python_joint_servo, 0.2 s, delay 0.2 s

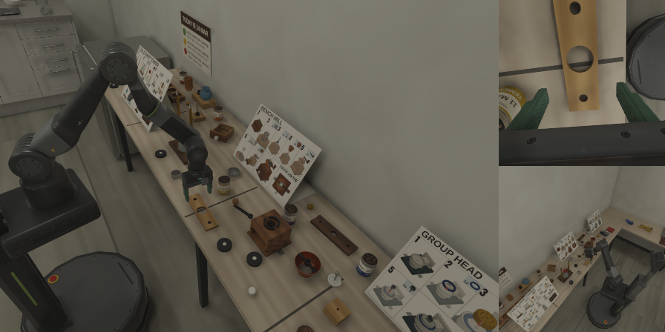R joints 26 53 85 0 42 76, 500 -285 81, 0 0 -100, -98 20 0, 86. Torso joints 530. Base. Camera 3 -1037 982, 55 54 -64, 73 -68 7
arm.servo_j([0.451, 0.931, 1.478, 0.002, 0.730, 1.322])
arm.gripper.move(0.086)
torso.move(0.530)
base.move(0.000, 0.000, 0.000)

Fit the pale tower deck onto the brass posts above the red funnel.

arm.servo_j([0.452, 0.942, 1.478, 0.002, 0.719, 1.320])
